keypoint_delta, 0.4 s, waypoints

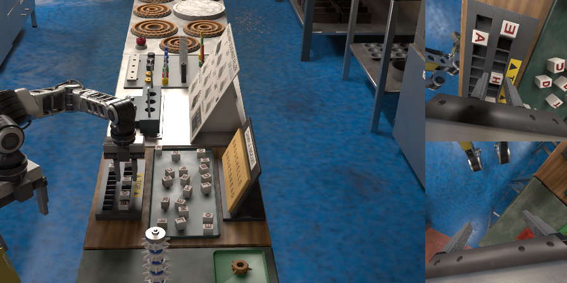R -385 790 1002, 0 100 0, 62 0 78, 110. L -230 976 1454, 1 100 1, 100 -1 5, 35. Base. Camera 1020, 1 51 86, 100 -2 0

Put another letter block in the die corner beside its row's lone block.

R500500500 L535480505499500507501501493 B500500500
